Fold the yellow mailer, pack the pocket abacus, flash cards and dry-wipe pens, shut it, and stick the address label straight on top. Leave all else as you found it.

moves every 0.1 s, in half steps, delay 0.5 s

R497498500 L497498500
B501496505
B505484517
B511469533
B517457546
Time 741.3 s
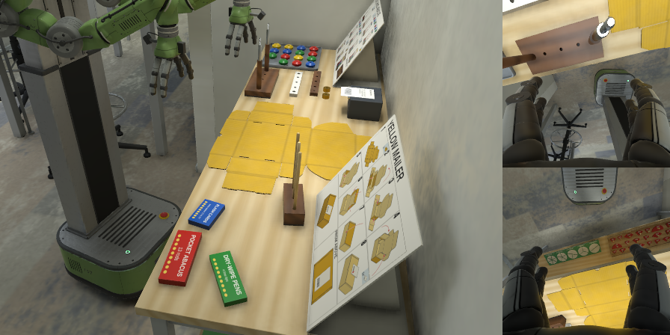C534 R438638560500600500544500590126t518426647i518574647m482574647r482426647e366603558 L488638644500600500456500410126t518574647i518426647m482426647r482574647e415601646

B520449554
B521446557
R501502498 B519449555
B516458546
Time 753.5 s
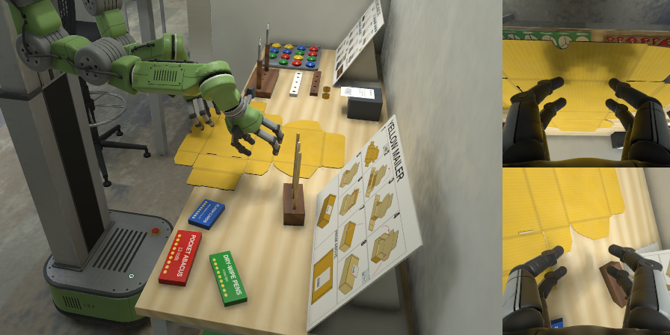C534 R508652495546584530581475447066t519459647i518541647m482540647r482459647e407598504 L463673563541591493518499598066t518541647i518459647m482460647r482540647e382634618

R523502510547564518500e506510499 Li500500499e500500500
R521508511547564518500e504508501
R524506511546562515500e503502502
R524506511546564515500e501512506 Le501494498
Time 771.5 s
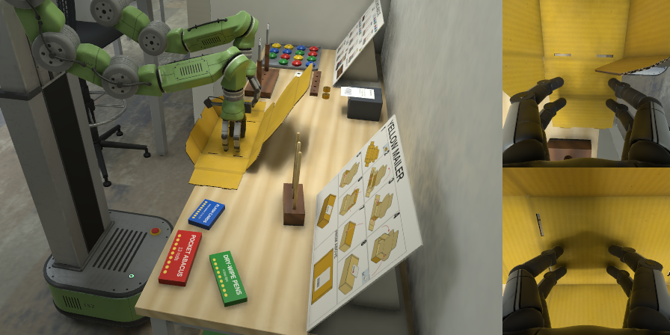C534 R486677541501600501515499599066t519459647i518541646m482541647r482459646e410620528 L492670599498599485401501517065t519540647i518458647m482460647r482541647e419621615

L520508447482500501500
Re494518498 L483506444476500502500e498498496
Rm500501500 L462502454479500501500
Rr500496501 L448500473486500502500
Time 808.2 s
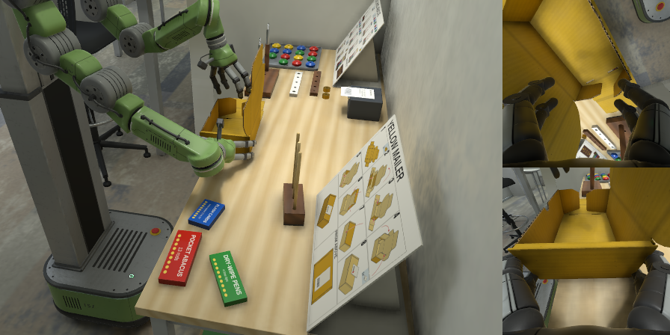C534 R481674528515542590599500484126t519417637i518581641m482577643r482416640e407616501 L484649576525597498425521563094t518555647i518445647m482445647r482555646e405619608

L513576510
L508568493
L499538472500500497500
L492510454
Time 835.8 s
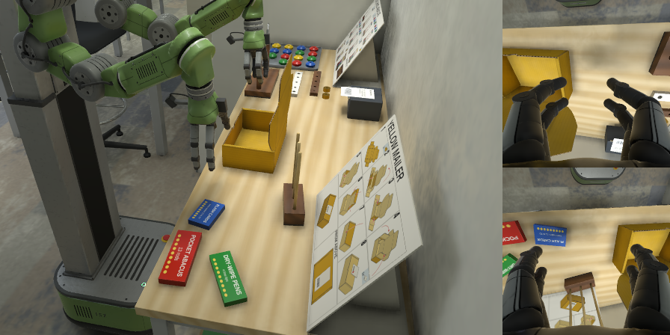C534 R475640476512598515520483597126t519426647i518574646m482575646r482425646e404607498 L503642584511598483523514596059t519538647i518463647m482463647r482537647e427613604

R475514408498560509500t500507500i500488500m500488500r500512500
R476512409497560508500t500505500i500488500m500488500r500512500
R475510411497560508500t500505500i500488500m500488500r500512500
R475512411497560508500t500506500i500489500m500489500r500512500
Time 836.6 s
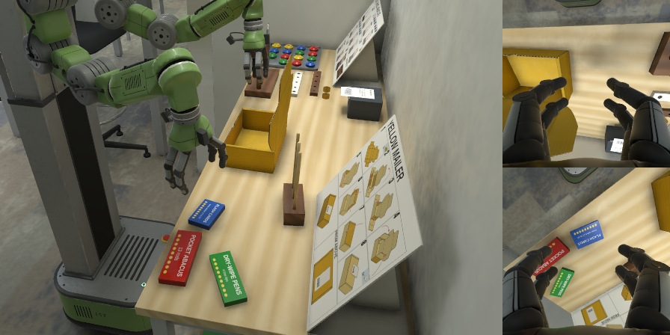C534 R468644446510599507576488564094t519443647i518552646m482552647r482448647e406605488 L503642584511598483523514596059t519538647i518463647m482463647r482537647e427613604

R479520419497556508500t500510499i500478497m500477497r500522497
R481532433496548505500t500502500i500501500m500501500r500499500
R489552459498528503500t500501500
R495564484497510500500t500498500i500511501
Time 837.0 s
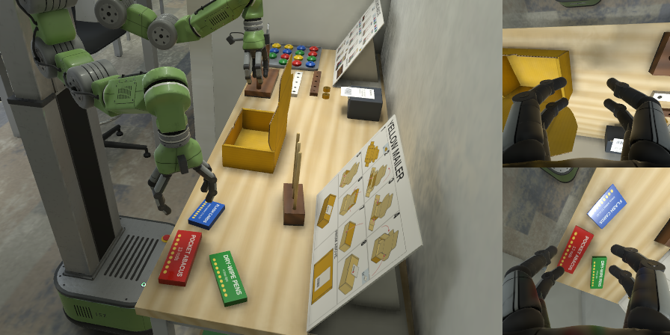C534 R463647425504600502597495522074t519454647i518544646m482544646r482457647e409603478 L503642584511598483523514596059t519538647i518463647m482463647r482537647e427613604

R498546499
Rm500501500
R499500504
hold
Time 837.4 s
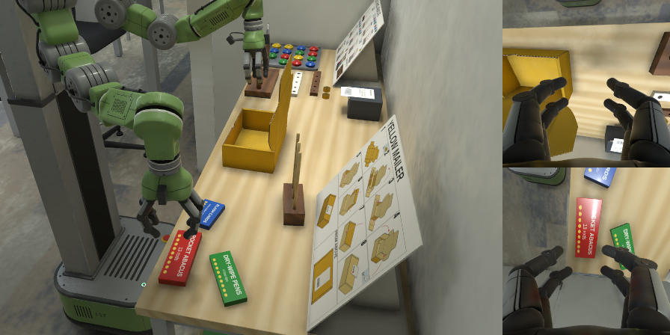C534 R459653411500600501600500490060t519459647i518535646m482535646r482465646e412602470 L503642584511598483523514596059t519538647i518463647m482463647r482537647e427613604

hold
hold
R498498503
R494496505
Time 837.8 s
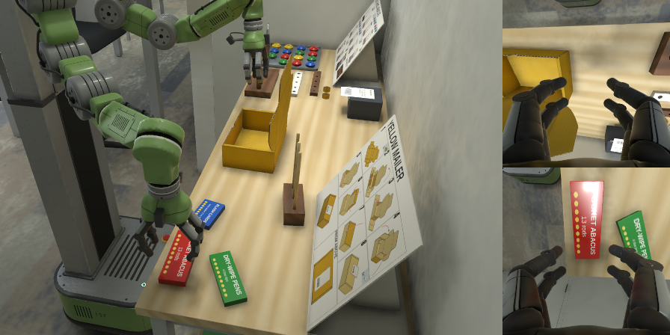C534 R459661409500600500599500488069t519458647i518542646m482542647r482458647e411605470 L503642584511598483523514596059t519538647i518463647m482463647r482537647e427613604

hold
hold
hold
R504520518500502500500
R508540529499504502500
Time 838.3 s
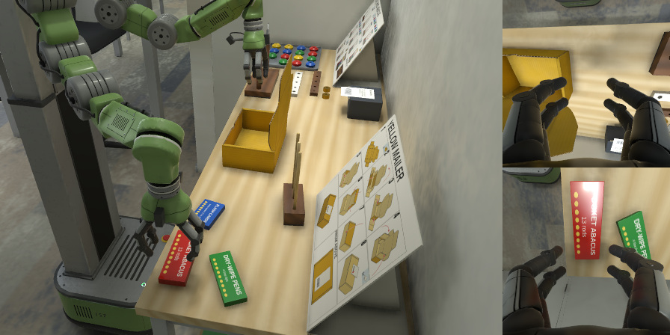C534 R459661410500600500599500489069t519458647i518542646m482542647r482458647e411605470 L503642584511598483523514596059t519538647i518463647m482463647r482537647e427613604

R507548530499504502500
R504540521500504500500
R503536512
R501532506
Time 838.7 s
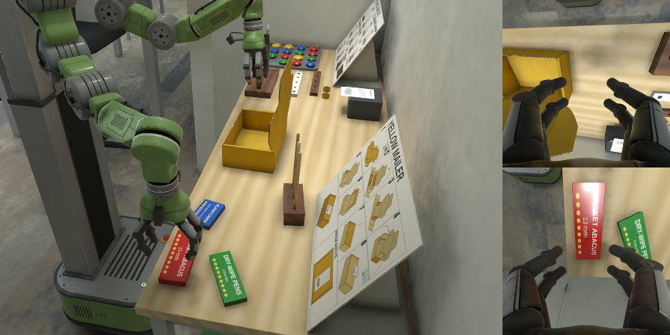C534 R459661410501600500599499488069t519458647i518542646m482542647r482458647e411606471 L503642584511598483523514596059t519538647i518463647m482463647r482537647e427613604

R499530502
R497528500
R499516502
R498506503
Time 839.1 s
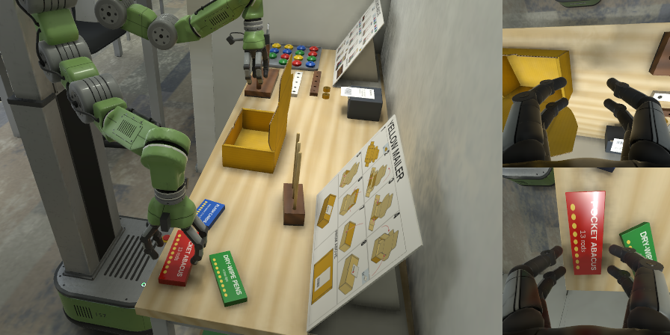C534 R460670415500600500599500485069t519458647i518542646m482542647r482458647e410610474 L503642584511598483523514596059t519538647i518463647m482463647r482537647e427613604

hold
hold
hold
hold
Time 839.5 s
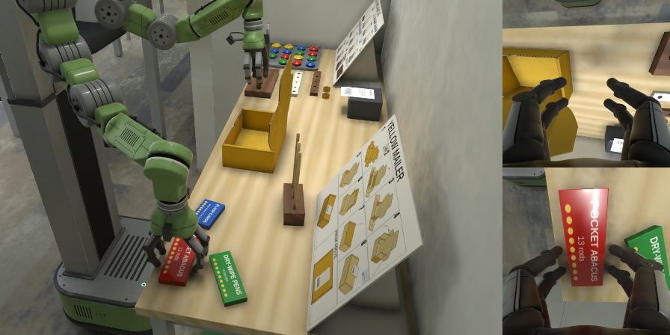C534 R460677415500600500599501485069t519458647i518542646m482542647r482458647e411612474 L503642584511598483523514596059t519538647i518463647m482463647r482537647e427613604

Rt500505500i500495500m500495500r500505500
hold
Rt500505500i500495500m500495500r500505500
Rt500505500i500495500m500495500r500505500
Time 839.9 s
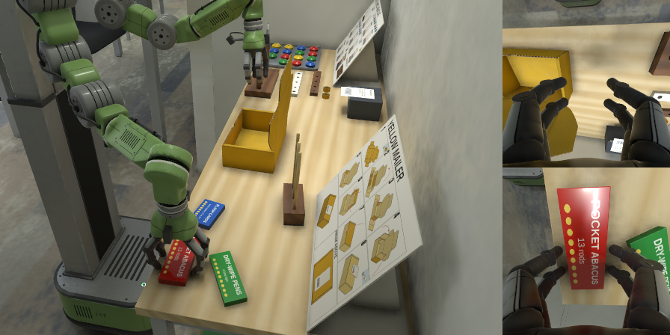C534 R460677415500600500599500485069t519458647i518542646m482542647r482458647e410612474 L503642584511598483523514596059t519538647i518463647m482463647r482537647e427613604

Rt500505500i500495500m500495500r500505500
Rt500501500i500495500m500495500r500505500
Rt500503499
Rt500510498i500486497m500486497r500514497
Rt500518496i500477494m500476494r500524494
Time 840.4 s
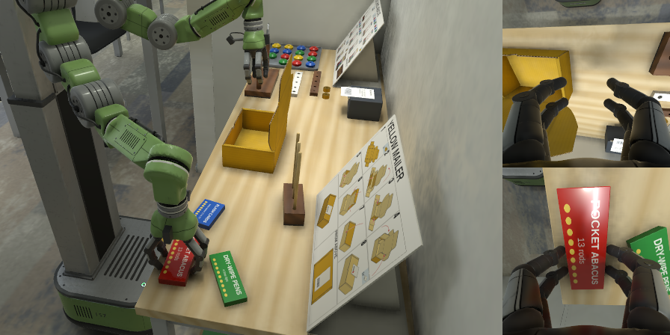C534 R460677415500600500599500485056t519464647i518536647m482537647r482464647e410612474 L503642584511598483523514596059t519538647i518463647m482463647r482537647e427613604

Rt500519496i500474493m500474493r500526493
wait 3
R499470502
R499438502
R500404503
R501386511 L498498503
R512394540500500500500
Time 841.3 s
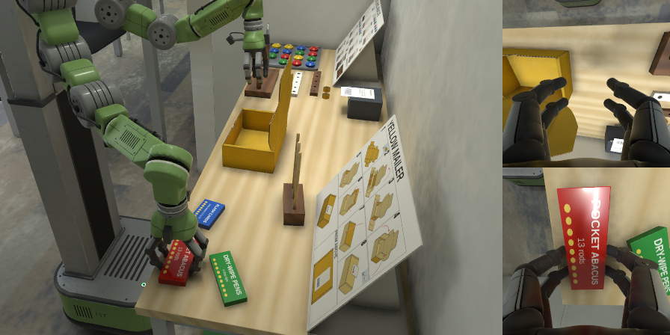C534 R460677415500600500599500485052t519466646i518534646m482535646r482466646e410612474 L503642584511598483523514596059t519538647i518463647m482463647r482537647e427613604

R525418572501502498500
R536454601501504498500e498494549
R542482616500504497500e497506556
R546498621
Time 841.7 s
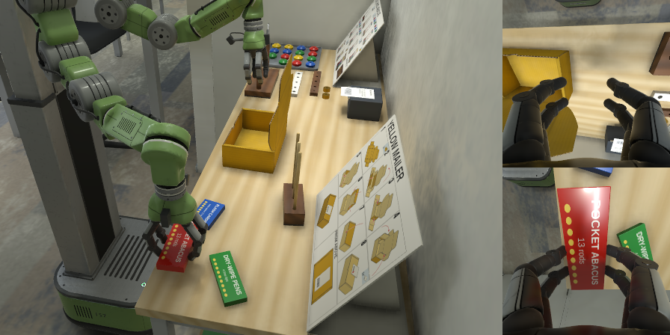C534 R461657417500600499599500485052t519466646i518534646m482535646r482466646e410605475 L503642584511598483523514596059t519538647i518463647m482463647r482537647e427613604

R546498621502504497500
R545498622502504497500
R545498622501504496500
R545500622501504496500
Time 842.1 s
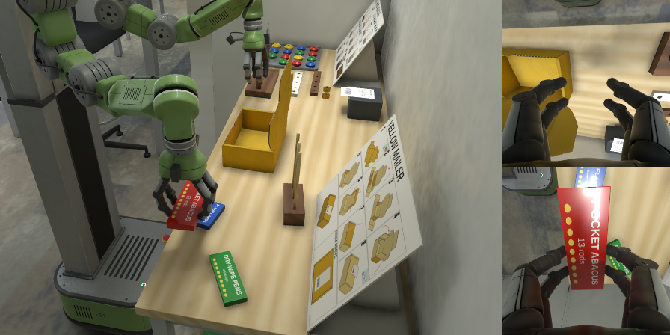C534 R469649437502600498599498483052t519466646i518534646m482535646r482466646e409603485 L503642584510598483523514596059t519538647i518463647m482463647r482537647e427613604

R545500622e508504536
R543500621502502497500e514512534
R539500623502502497500e514512534 Le500494500
R535500625502502497500
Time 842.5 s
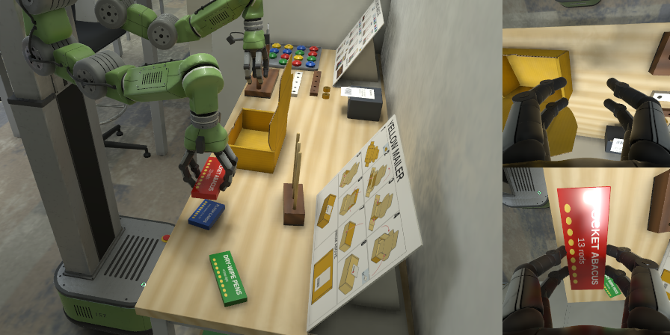C534 R479649462504600498598495480052t519466646i518534646m482535646r482466646e408603495 L503642584511598483523514596059t519538647i518463647m482463647r482537647e427612604

R531500624
R527504626
R526504623
R528508612502500501500
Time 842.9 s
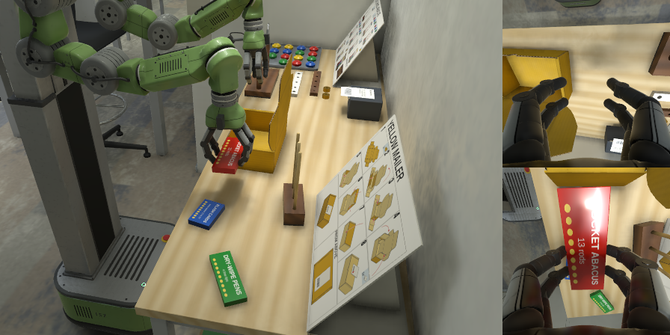C534 R487650484506600498597494479052t519466646i518534646m482535646r482466646e410605503 L503642584510598483523514596059t519538647i518463647m482463647r482537647e427612604

R530512596502500504500
R534516581504500508500
R533516568504500508500
R521510541504500505500
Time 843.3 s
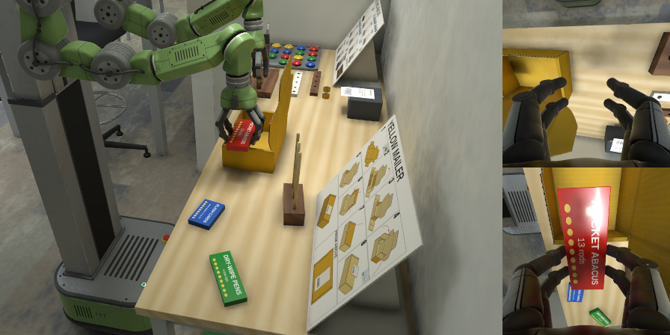C534 R495651513506600498597494478052t519466646i518534646m482535646r482466646e414603511 L503642584511598483523514596059t519538647i518463647m482463647r482537647e426612604

R506502515
hold
hold
hold
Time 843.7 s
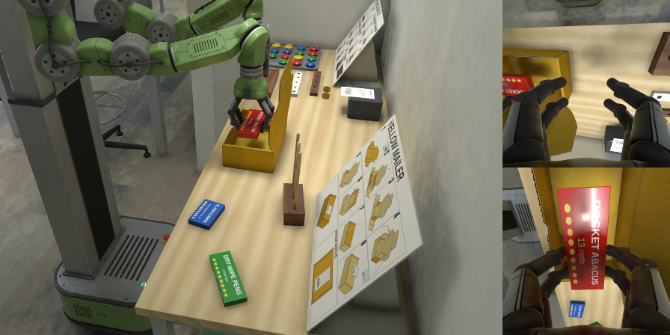C534 R501654528501600499597499478052t519466646i518534646m482535646r482466646e424599517 L503642584511598483523514596059t519538647i518463647m482463647r482537647e426612604

hold
R500500497
R498500496
hold
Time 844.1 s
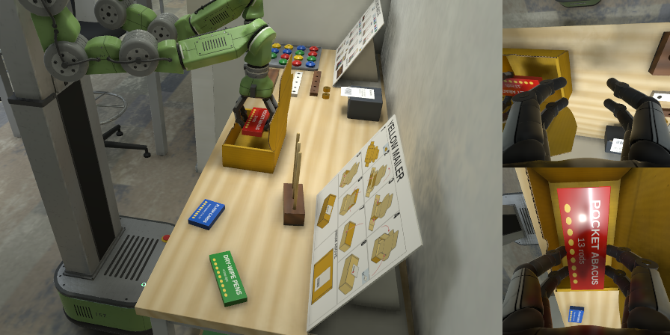C534 R502655530500600500597500478052t519466646i518534646m482535646r482466646e426599518 L503642584511598483523514596059t519538647i518463647m482463647r482537647e426612604

hold
hold
R502522504
R506546509
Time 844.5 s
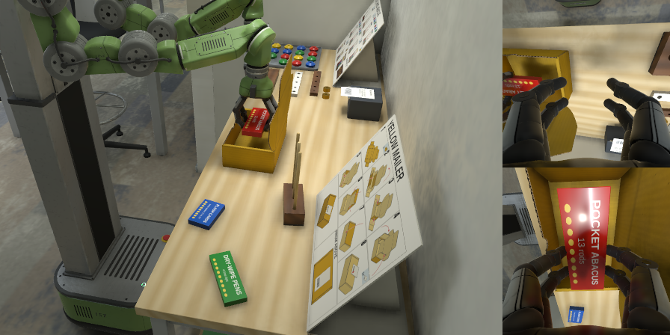C534 R502655530500600500597500478052t519466646i518534646m482535646r482466646e426599518 L503642584510598483523514596059t519538647i518463647m482463647r482537647e426612604

R504562508
R500566503
R498560499
R497550498
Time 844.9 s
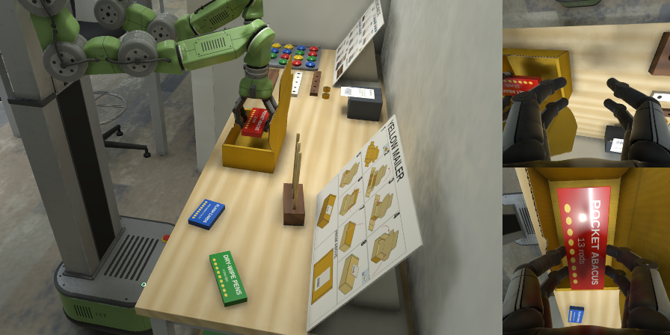C534 R502658530500600500597500478052t519466646i518534646m482535646r482466646e426600518 L503642584511598483523514596059t519538647i518463647m482463647r482537647e426612604

R496540499
R496532499
R498516499
hold
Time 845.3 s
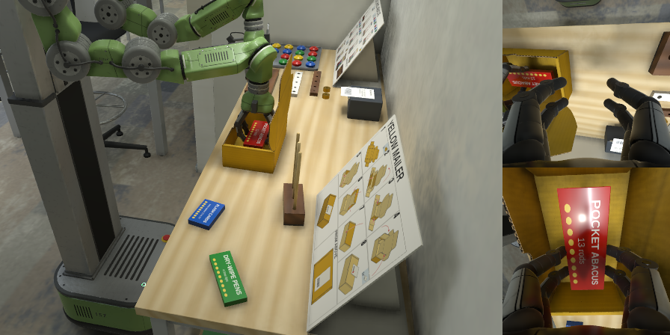C534 R503671531499600500597501478052t519466646i518534646m482535646r482466646e427605518 L503642584510598483523514596059t519538647i518463647m482463647r482537647e426612604

R498500499
hold
Rt500513497i500480496m500480496r500519496
Rt500505499i500493499m500493499r500507499
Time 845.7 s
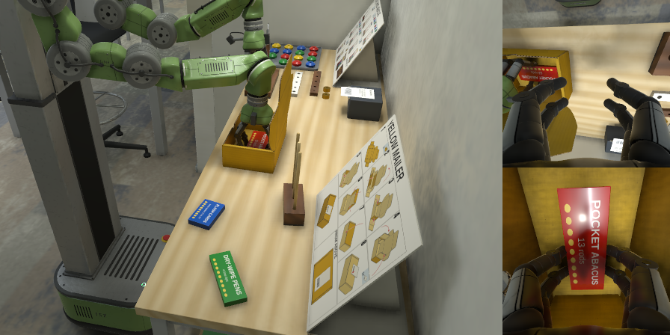C534 R503677531500600500597500478052t519466646i518534646m482535646r482466646e427607518 L503642584511598483523514596059t519538647i518463647m482463647r482537647e426612604

Rt500499500i500501500m500501500r500499500
Rt500499500i500501500m500501500r500499500
Rt500498500i500502500m500502500r500499500
Rt500498500i500502500m500502500r500498500
Rt500495500i500505500m500505500r500494500
Rt500493500i500509500m500508500r500490500
Ri500510500m500506500r500490500
Ri500508500r500492500
Ri500505500r500495500
hold
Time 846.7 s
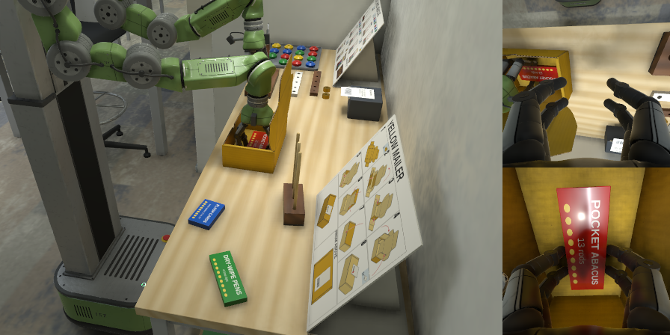C534 R503677531500600500597500478060t519462646i518538646m482538646r482463646e427607518 L503642584511598483523514596059t519538647i518463647m482463647r482537647e426612604

R497494500i500501500r500499500
R497464500i500497500
R498428499i500496500r500503500
R494410495r500504500
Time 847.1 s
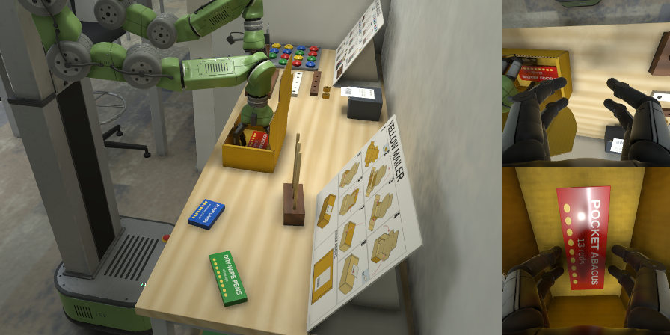C534 R503677531500600500597500478076t519456646i518548646m482544646r482453647e427607518 L503642584511598483523514596059t519538647i518463647m482463647r482537647e426612604

R485412486500500497500
R475418473498500493500
R467430454497500490500e455496483
R462456418498500493500e455508470
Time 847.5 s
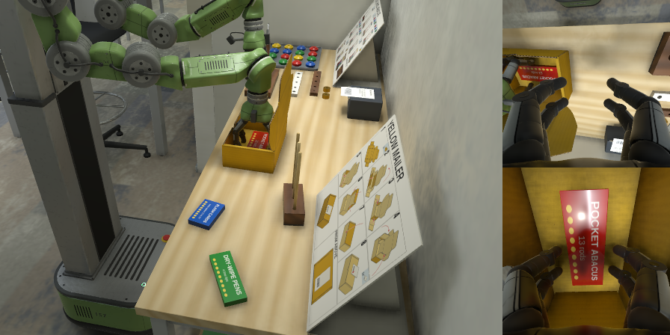C534 R503670531500600500597500478074t519456646i518546646m482544646r482453647e426605518 L503642584510598483523514596059t519538647i518463647m482463647r482537647e426612604

R464480382e465510460
R466492363e474506458
R467494359e479504459
R459496363500504503500e480504460
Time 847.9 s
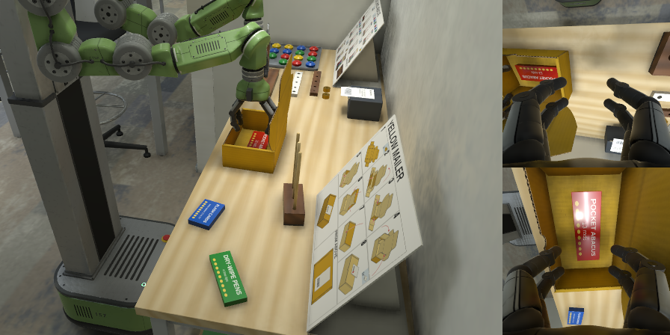C534 R499653526506600499597494478073t519456646i518545646m482544646r482456647e419601516 L503642584510598483523514596059t519538647i518463647m482463647r482537647e426612604

R451496367499510504500e482502461
R442498372500516507500e485508463
R438500374500518507500e488510463 Le503500500
R437510381501520508500e492510464 Le503498500
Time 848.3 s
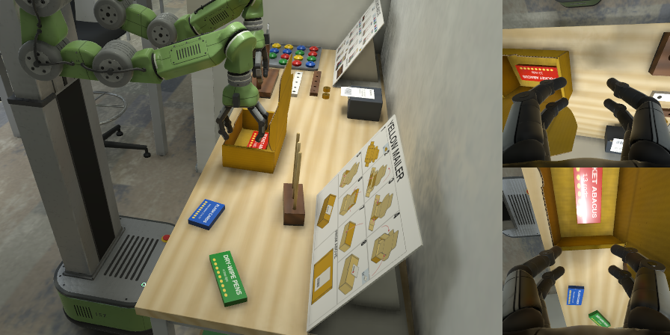C534 R492650500507600499597493478073t519456646i518545646m482544646r482456647e412603507 L503642584510598483523514596059t519538647i518463647m482463647r482537647e426612604

R445520395500518507500e494502468
R465546433499510504500
R483564472
R495548496
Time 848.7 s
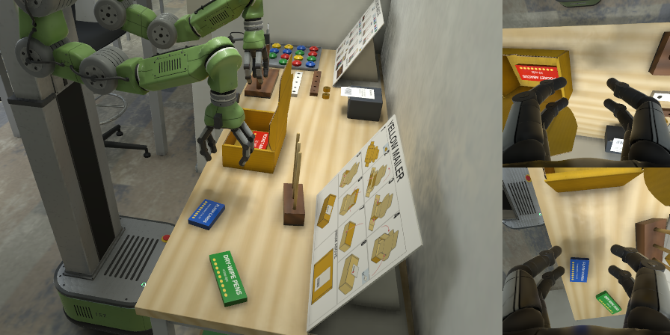C534 R481650473503600500595497469073t519456646i518545646m482544646r482456647e408604499 L503642584510598483523514596059t519538647i518463647m482463647r482537647e426612604

R499518502
hold
hold
hold
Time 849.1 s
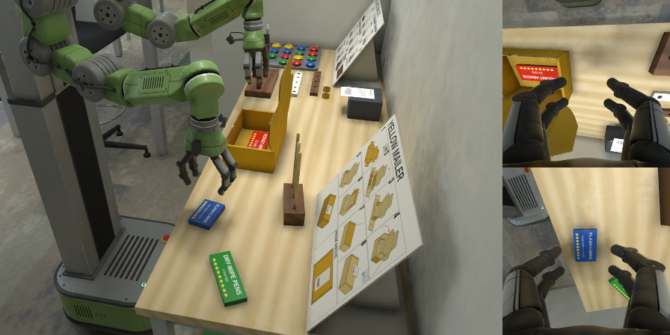C534 R473660457500600501592500461073t519456646i518545646m482544646r482456647e407607495 L503642584511598483523514596059t519538647i518463647m482463647r482537647e426612604

hold
R498498503
hold
hold
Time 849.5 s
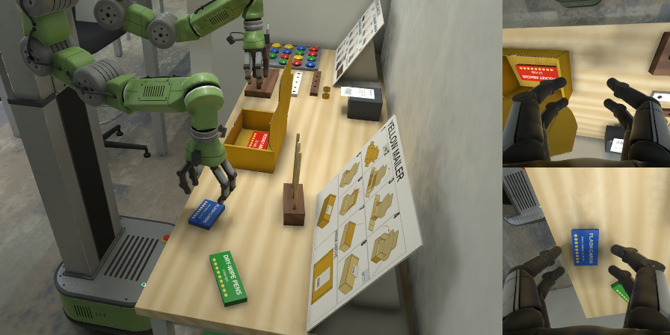C534 R473661458500600500592500461073t519456646i518545646m482544646r482456647e406609495 L503642584511598483523514596059t519538647i518463647m482463647r482537647e426612604

hold
R494528495500502500500
R492556491
R492560491500502500500
R496546495
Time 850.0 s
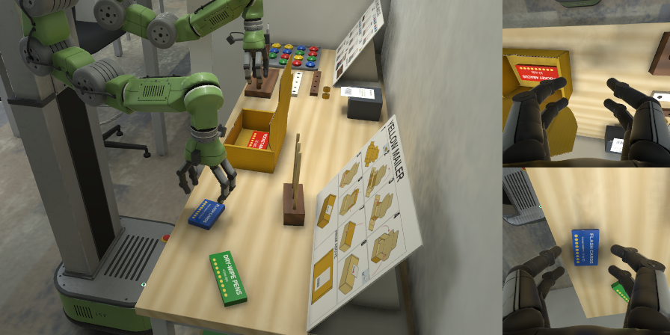C534 R473661458500600500592500461073t519456646i518545646m482544646r482456647e406609495 L503642584511598483523514596059t519538647i518463647m482463647r482537647e426612604

R497540500
R496536502
R496522502
hold
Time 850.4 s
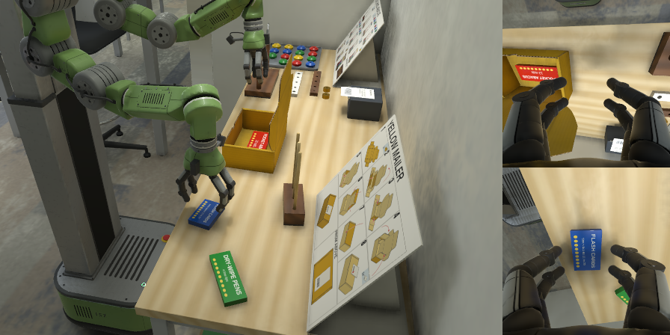C534 R472671456500600500592500460073t519456646i518545646m482544646r482456647e406612495 L503642584511598483523514596059t519538647i518463647m482463647r482537647e426612604

hold
hold
Rt500505500i500495500m500495500r500505500
hold
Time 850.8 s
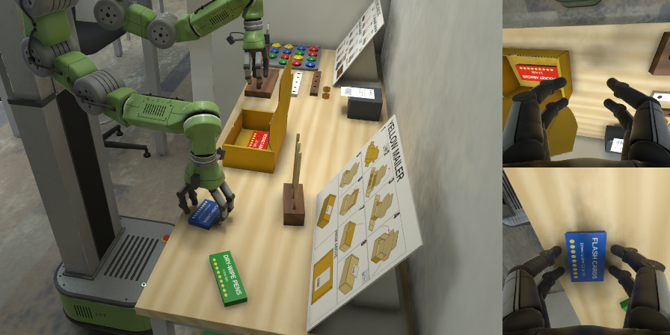C534 R472677456500600500592500460073t519456646i518545646m482544646r482456647e405615495 L503642584511598483523514596059t519538647i518463647m482463647r482537647e426612604

Rt500505500i500495500m500495500r500505500
R499500502t500505500i500495500m500495500r500505500
Rt500505500i500495500m500495500r500505500
Rt500505500i500495500m500495500r500505500
Rt500505500i500495500m500495500r500505500
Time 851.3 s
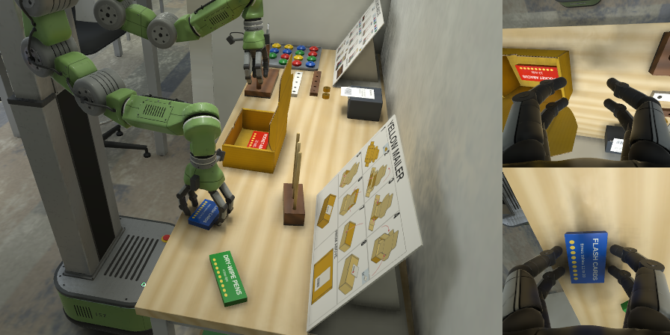C534 R472677456500600500592500460064t519460646i518541646m482540646r482460647e405615495 L503642584511598483523514596059t519538647i518463647m482463647r482537647e426612604

Rt500501500i500499500m500499500r500501500
Rt500507499i500490499m500490499r500510499
Rt500514497i500480496m500480496r500520496
Rt500519495i500473493m500473493r500526493
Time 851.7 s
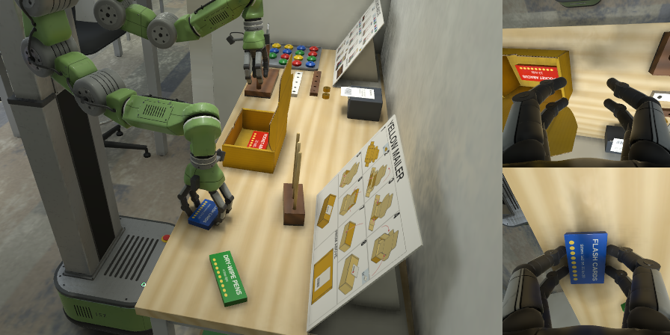C534 R472677456500600500592500460054t519466647i518536647m482536647r482466647e405615495 L503642584511598483523514596059t519538647i518463647m482463647r482537647e426612604

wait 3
R499468502
R499436502
R499400502
R503384510
R517396541500494500500
R534424574500488497500e514468518
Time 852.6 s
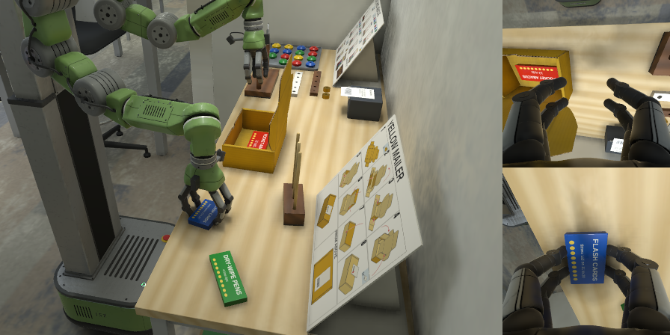C534 R472675456500600500592500460052t519467646i518535646m482535646r482467647e405615495 L503642584511598483523514596059t519538647i518463647m482463647r482537647e426612604

R548460602499484494500e515488527
R554484617499482494500e516498532
R552498623499482494500e517502533
R549500623499484494500e520502533 Le503498500
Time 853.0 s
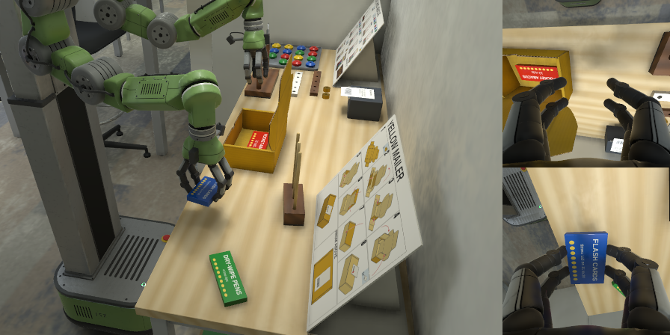C534 R473654460501600499592499461052t519467646i518535646m482535646r482467646e406605496 L503642584511598483523514596059t519538647i518463647m482463647r482537647e426612604

R541502624501490496500e522498534
R535500625e523492535
R531502627e526492538
R528504627e531492539
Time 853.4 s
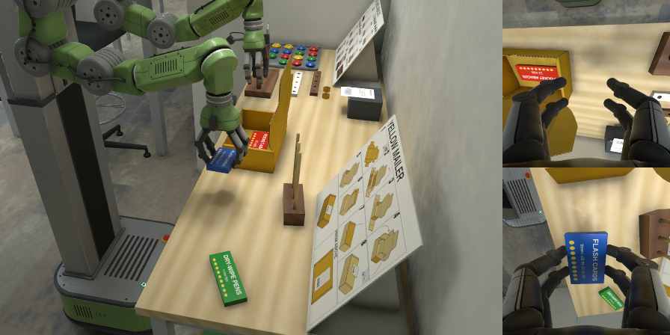C534 R485649482505600498596495473052t519467646i518535646m482535646r482467646e409604503 L503642584511598483523514596059t519538647i518463647m482463647r482537647e426612604

R530508616502500501500e539490538
R533512601502500504500e550486536
R537516586504500508500e560482533
R537516571504500508500
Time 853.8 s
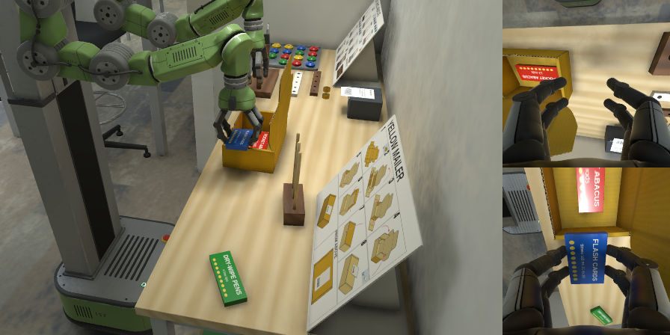C534 R493650509506600498597493477052t519467646i518535646m482535646r482467646e413603510 L503642584511598483523514596059t519538647i518463647m482463647r482537647e426612604

R522510540504500505500
R507502513
hold
hold
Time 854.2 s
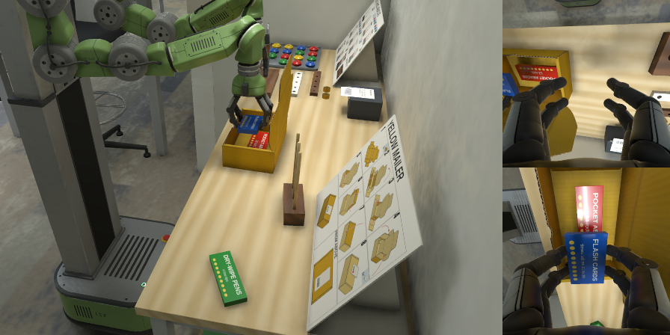C534 R501653532501600499597499477052t519467646i518535646m482535646r482467646e423600518 L503642584511598483523514596059t519538647i518463647m482463647r482537647e426612604

hold
hold
R500500497
R500500497
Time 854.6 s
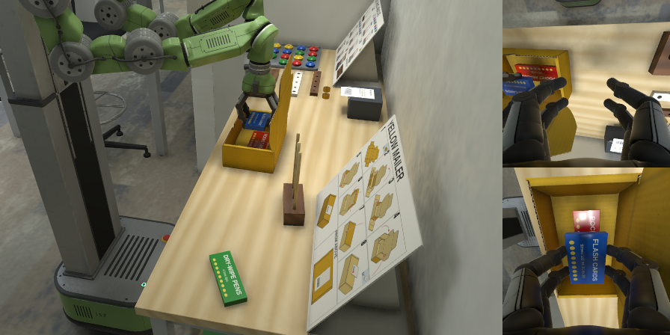C534 R503654536500600500597500477052t519467646i518535646m482535646r482467646e428598520 L503642584511598483523514596059t519538647i518463647m482463647r482537647e426612604

hold
hold
R497518498
R497540498
